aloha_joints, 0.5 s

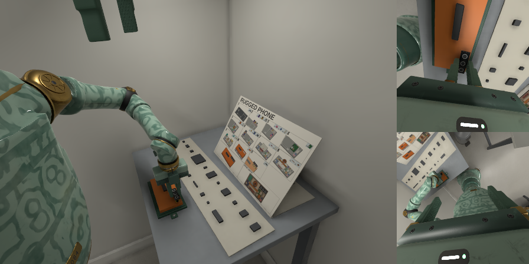R joints 148 -3 -94 63 -89 135 -159, 344 54 598, 0 0 -100, 0 -100 0, 110. L joints 40 65 -69 123 -152 93 143, 320 292 51, 0 0 -100, 92 38 0, 19. Torso joints 378. Base. Camera 448 -245 603, -4 87 -50, 100 -1 -8
[0.706, 1.142, -1.199, 2.155, -2.652, 1.616, 2.488, 0.17, 2.582, -0.052, -1.649, 1.100, -1.557, 2.363, -2.775, 1.00, 0.378, 0.000, 0.000, 0.000]

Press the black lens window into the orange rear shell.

[0.725, 1.128, -1.250, 2.124, -2.645, 1.567, 2.503, 0.08, 2.586, -0.053, -1.651, 1.095, -1.557, 2.367, -2.780, 1.00, 0.376, 0.000, 0.000, 0.000]
